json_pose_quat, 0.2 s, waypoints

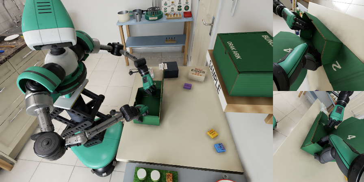R 521 -118 46, 20 3 -98, 7 100 5, 18, tips 16 32 123, 24 64 124, 6 65 125, -10 43 55, -22 42 51. L 561 103 47, 53 11 -84, -3 99 11, 2, tips 14 -36 124, 23 -53 125, 7 -52 125, -10 -43 56, -22 -42 51. Base. Camera 681 -636 784, -23 69 -69, 97 20 -11
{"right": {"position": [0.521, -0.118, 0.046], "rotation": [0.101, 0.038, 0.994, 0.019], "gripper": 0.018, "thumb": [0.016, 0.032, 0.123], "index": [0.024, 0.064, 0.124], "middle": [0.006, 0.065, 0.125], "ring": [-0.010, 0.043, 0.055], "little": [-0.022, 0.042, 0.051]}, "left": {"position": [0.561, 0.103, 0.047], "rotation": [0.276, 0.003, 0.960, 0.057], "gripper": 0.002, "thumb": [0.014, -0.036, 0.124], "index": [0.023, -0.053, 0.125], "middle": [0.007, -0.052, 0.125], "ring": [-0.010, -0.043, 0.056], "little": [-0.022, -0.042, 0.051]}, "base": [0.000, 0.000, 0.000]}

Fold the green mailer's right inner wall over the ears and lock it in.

{"right": {"position": [0.520, -0.119, 0.037], "rotation": [0.089, 0.037, 0.995, 0.017], "gripper": 0.003, "thumb": [0.017, 0.038, 0.121], "middle": [0.007, 0.064, 0.125], "ring": [-0.011, 0.043, 0.060]}, "left": {"position": [0.561, 0.103, 0.051], "rotation": [0.275, 0.003, 0.960, 0.057], "gripper": 0.006, "thumb": [0.015, -0.034, 0.124], "index": [0.023, -0.056, 0.125], "middle": [0.007, -0.055, 0.125], "ring": [-0.010, -0.043, 0.055], "little": [-0.021, -0.041, 0.051]}}
